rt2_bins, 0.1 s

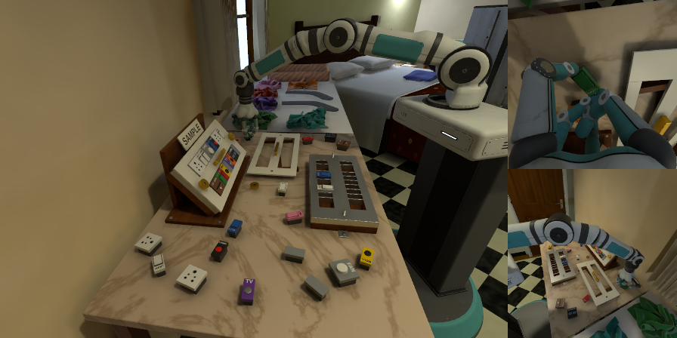R 633 -441 813, 0 0 -100, -19 98 0, 36, tips 0 -47 147, -20 7 91, 8 13 147, -8 13 147, 14 4 117. Base. Camera 779 684 1294, -13 -85 -51, -98 17 -5

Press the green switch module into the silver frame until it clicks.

0 128 128 128 128 128 128 222 128 128 128 128 128 128 128 128 128 128 128 128 128 128 128 128 128 128
